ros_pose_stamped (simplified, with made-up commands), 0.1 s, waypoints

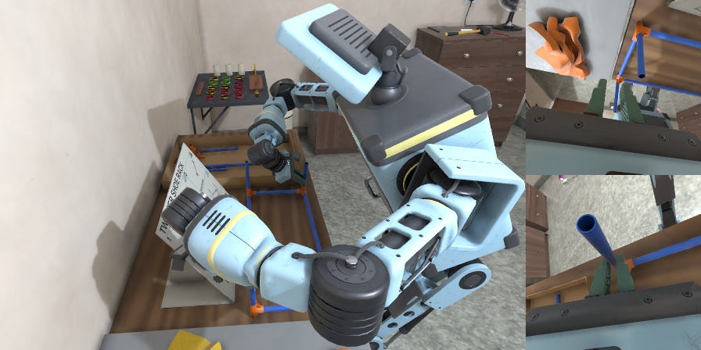R 270 -241 86, -68 -23 -70, 3 94 -35, 11. L 449 278 200, -49 -1 -87, 1 -100 0, 22. Base. Camera 416 753 770, -1 -83 -55, -100 3 -3
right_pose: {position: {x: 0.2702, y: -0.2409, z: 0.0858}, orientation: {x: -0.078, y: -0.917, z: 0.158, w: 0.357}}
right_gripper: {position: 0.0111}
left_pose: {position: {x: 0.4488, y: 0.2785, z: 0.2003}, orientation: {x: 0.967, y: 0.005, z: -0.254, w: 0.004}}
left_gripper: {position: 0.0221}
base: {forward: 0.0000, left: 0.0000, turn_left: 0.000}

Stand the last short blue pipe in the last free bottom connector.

right_pose: {position: {x: 0.2704, y: -0.2388, z: 0.0831}, orientation: {x: -0.078, y: -0.917, z: 0.158, w: 0.357}}
right_gripper: {position: 0.0001}
left_pose: {position: {x: 0.4488, y: 0.2784, z: 0.2003}, orientation: {x: 0.966, y: 0.004, z: -0.258, w: 0.006}}
base: {forward: 0.0009, left: -0.0009, turn_left: 0.000}
